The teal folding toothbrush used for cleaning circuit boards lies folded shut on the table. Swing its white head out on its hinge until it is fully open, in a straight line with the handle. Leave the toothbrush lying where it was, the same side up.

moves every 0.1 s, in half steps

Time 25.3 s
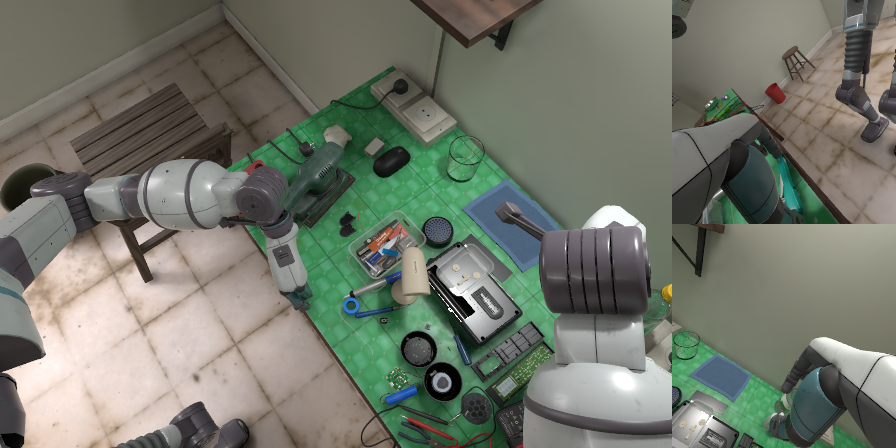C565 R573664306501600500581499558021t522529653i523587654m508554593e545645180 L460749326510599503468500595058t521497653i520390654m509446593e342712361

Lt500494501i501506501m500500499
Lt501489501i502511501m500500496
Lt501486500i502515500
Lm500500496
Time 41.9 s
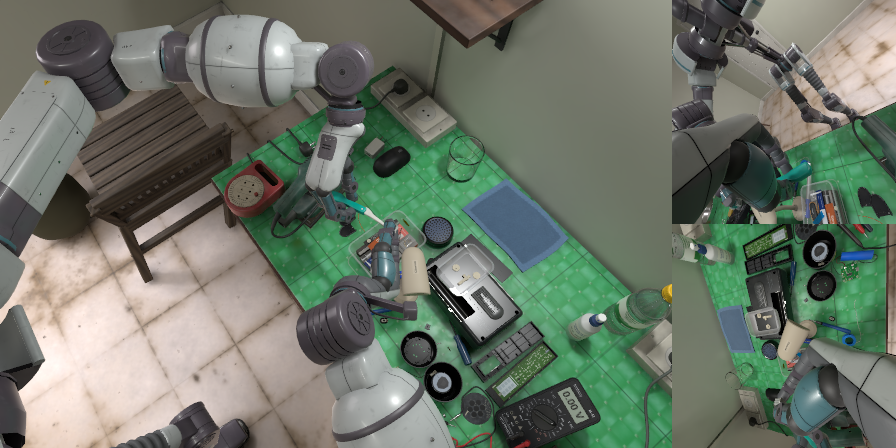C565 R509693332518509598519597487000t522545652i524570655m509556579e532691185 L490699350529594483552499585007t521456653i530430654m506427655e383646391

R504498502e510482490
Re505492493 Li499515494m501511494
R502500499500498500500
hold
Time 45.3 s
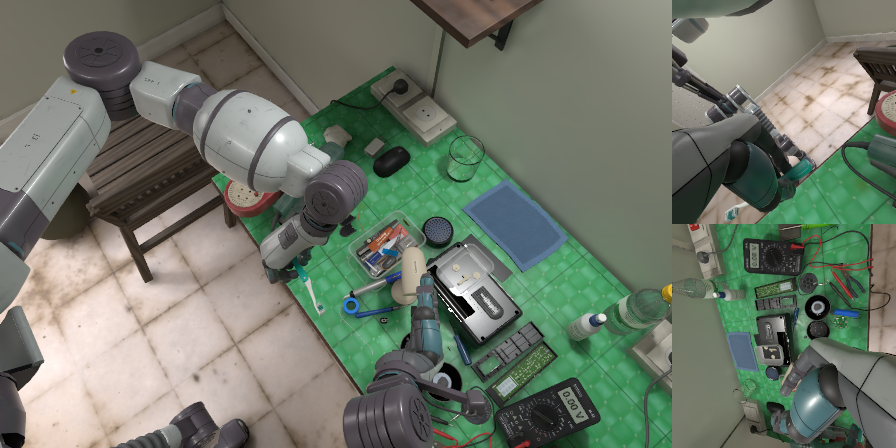C565 R523683302515511598518597487012t522535653i523581655m509555593e532673147 L463725327505600498590496543006t523456653i530428654m506429654e390650389

L494602492508518507500e536544484
L498596497504508502500e522542485
L500580500503502500500e511536488
L500560500e507528492
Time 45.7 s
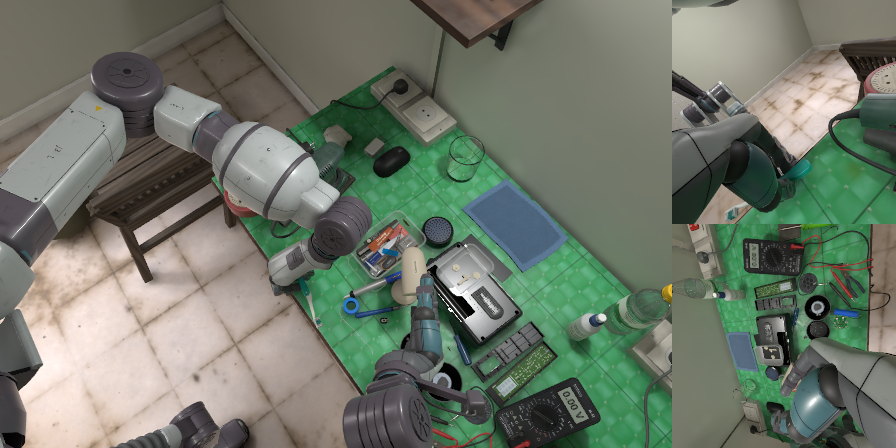C565 R523683301515511598518597487012t522535653i523581655m509555593e532673147 L462744327503600501593497537006t523456653i530428654m506429654e396659386

L500538500e503518495
L500524500
L501512502
L500508500
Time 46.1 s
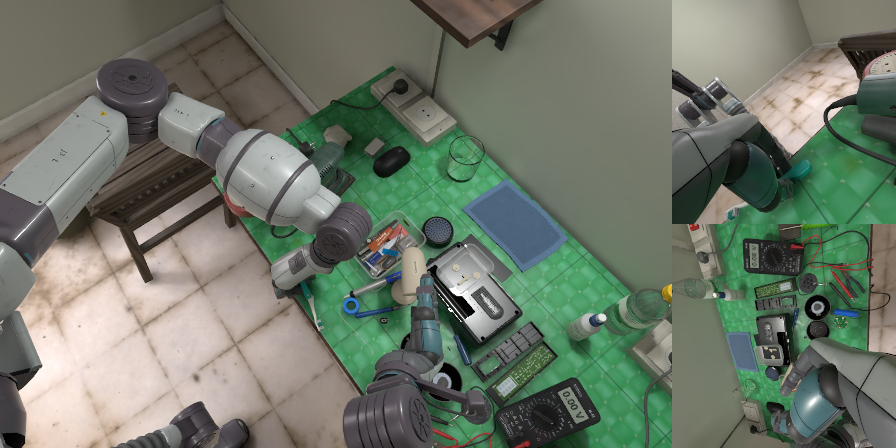C565 R523683301515510598518597487012t522535653i523581655m509555593e532673147 L462749327503600501593497538006t523456653i530428654m506429654e397662385

hold
hold
L500504500
L500506500t501475491
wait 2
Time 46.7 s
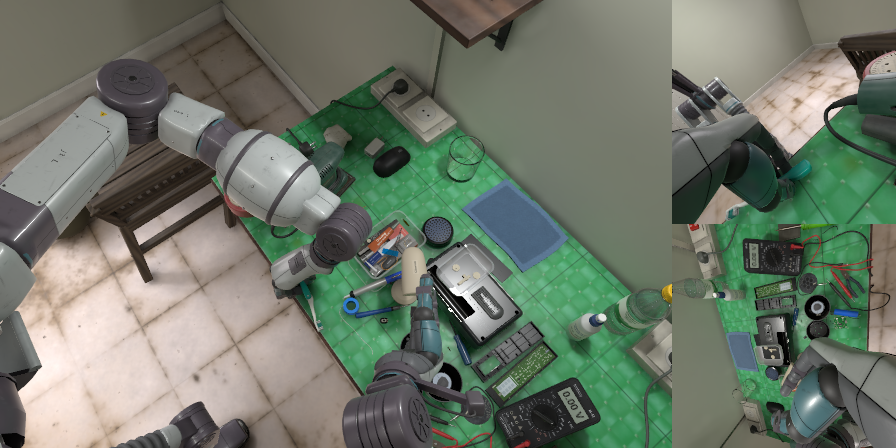C565 R522683301515510598518597487012t522535653i523581655m509555593e532673147 L462749327503600502593497538007t523456653i530429654m506429654e397662385

Lt501481493i499512496m500506497
Lt500493498i500504499m500502499
L500506500t501500500i500499500m500499500
Lt500501500
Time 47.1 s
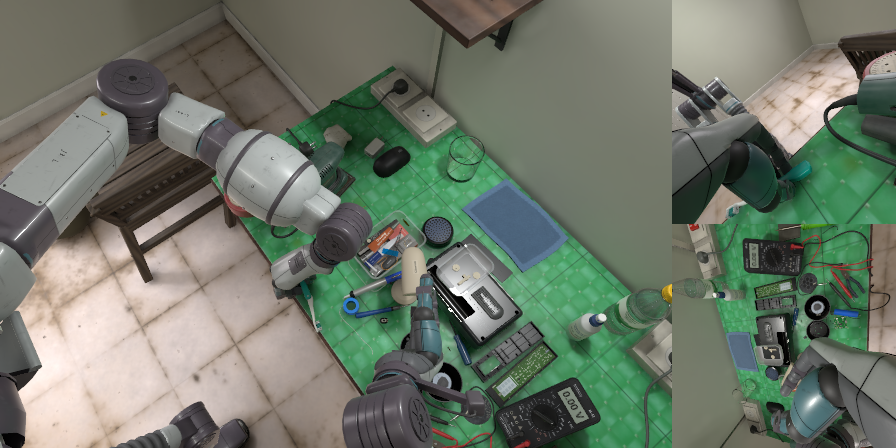C565 R523683301515510598518597487012t522535653i523581655m509555593e532673147 L462749327503600502593497538009t522458653i530429654m506428654e397662385

Li500498500m500499500
Lt500500499
Lt501502500i500495501m500497500
Lt500506500i500490501m500492500
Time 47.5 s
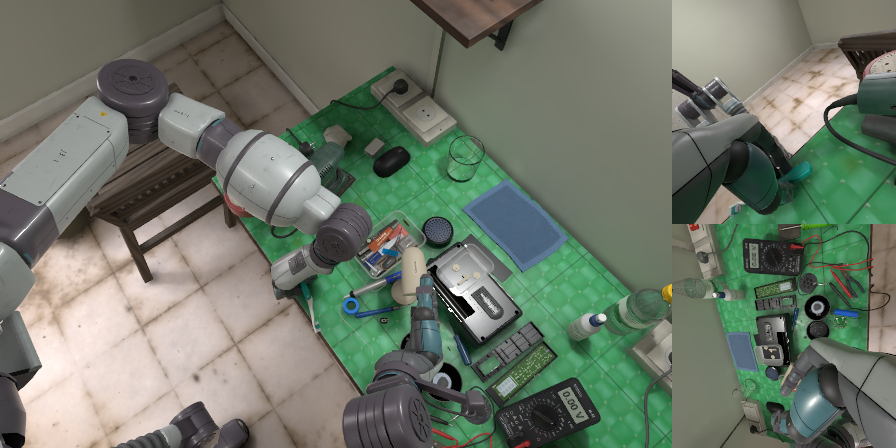C565 R523683301515510598518597487012t522535653i523581655m509555593e532673147 L462749327503600502593497537012t522460653i530428654m506427654e397662385

Lt500507500i500488501m500492500
Lt499507500i500486502m500493501
Lt499503500i500488502m500496501
Lt499500500i500489502m500497501
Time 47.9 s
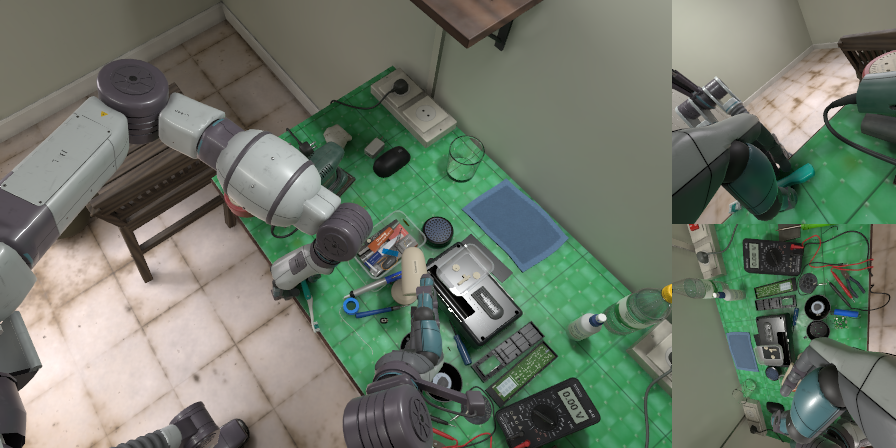C565 R523683301515510598518597487012t522535653i523581655m509555593e532673147 L462749327503600502593497537026t522467653i530421653m506419654e397662385

Lt500498500i500490502
L497502500i500490502
R501500502 L497494500t500499500
L498474501m499500500
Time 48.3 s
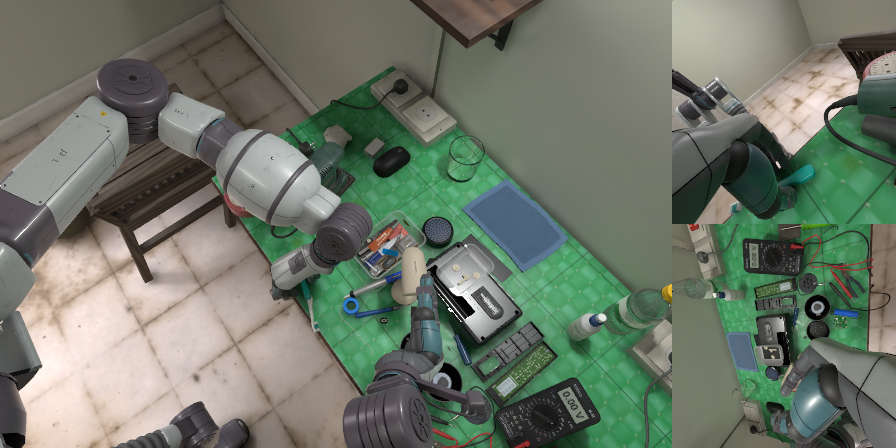C565 R523683301515510598518597487012t522535653i523581655m509555593e532673147 L462748327503600502593497537030t522465653i530413655m506417655e397662385

L503450500i500501500m500502500
L510424503i500507499e499462508
L515410506i500508499e506452508
L519412508e509456505
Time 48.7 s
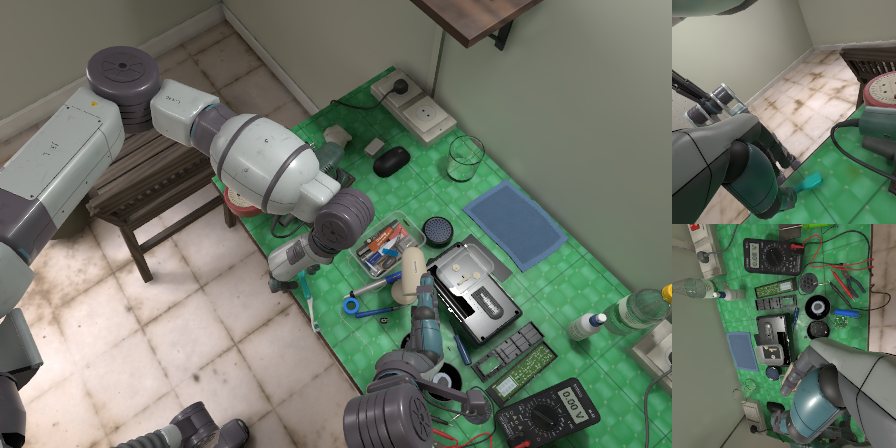C565 R523683302515510598518597487012t522535653i523581655m509555593e532673147 L464733328504600502593496538027t521465653i530416655m506419655e396655386

L519428505i500503500e510468503
L514450504e508478501
L508470504e506486501
L504488502
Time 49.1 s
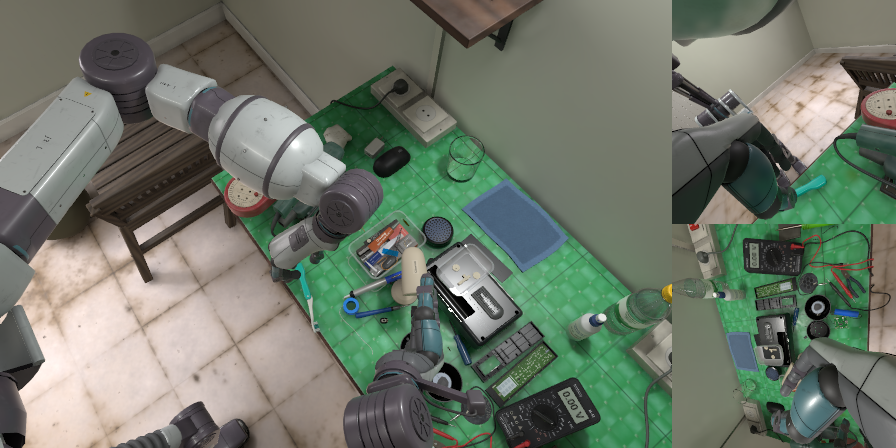C565 R523683302515511598518597487012t522535653i523581655m509555593e532673147 L467722329503600501593496538025t521465653i530419655m506419654e398650387

L503496500
hold
hold
hold
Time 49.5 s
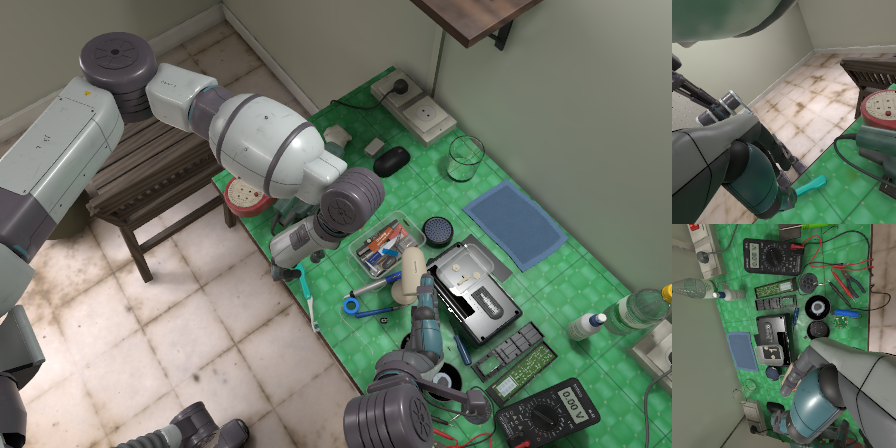C565 R523683302515510598518597487012t522535653i523581655m509555593e532673147 L467721329503600501593497538025t521465653i530419655m506419654e398649387

hold
hold
hold
hold
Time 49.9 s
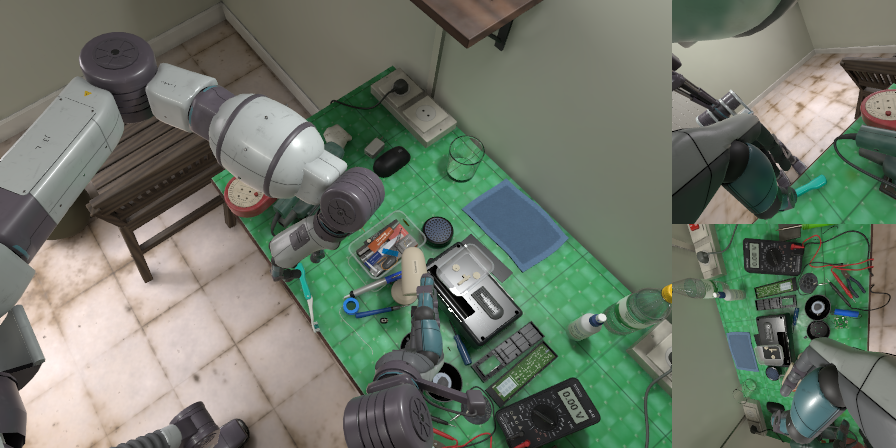C565 R523683302515510598518597487012t522535653i523581655m509555593e532673147 L467721329503600502593497538025t521465653i530419655m506419654e398649387

hold
hold
hold
hold
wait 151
done
